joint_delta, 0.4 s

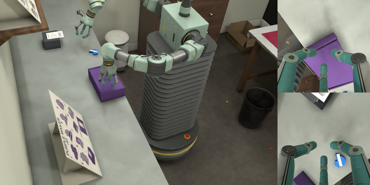R joints 99 67 -101 105 -128 77 18, 561 -403 1000, 47 -1 -88, -88 -4 -47, 36, tips 0 -27 146, 22 13 146, -22 13 146. L joints 101 24 -101 85 -111 101 28, 552 116 1003, 0 0 -100, 100 1 0, 37, tips 0 27 146, 23 -13 146, -23 -13 146. Torso joints 381. Base. Camera 994 1342 2269, -32 -62 -72, -91 41 6

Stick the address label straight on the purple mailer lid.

R449568525364550292463502t500499500i501501500m499501500 L500500500499500501499501t500500500i500500500m499500500 T499 B500500500
